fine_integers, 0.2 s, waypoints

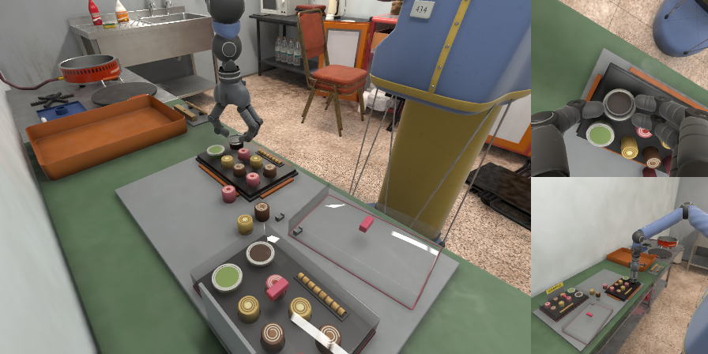R 671 -265 66, 0 0 -100, -50 87 0, 43, tips 0 -35 159, 15 31 161, -15 30 160. Camera 1048 424 490, -46 -66 -60, -81 59 -2
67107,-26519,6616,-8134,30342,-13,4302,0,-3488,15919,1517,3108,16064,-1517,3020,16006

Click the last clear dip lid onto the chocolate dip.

67123,-26541,6275,-8136,30341,-14,2806,0,-2844,15632,1517,2660,15939,-1517,2465,15808
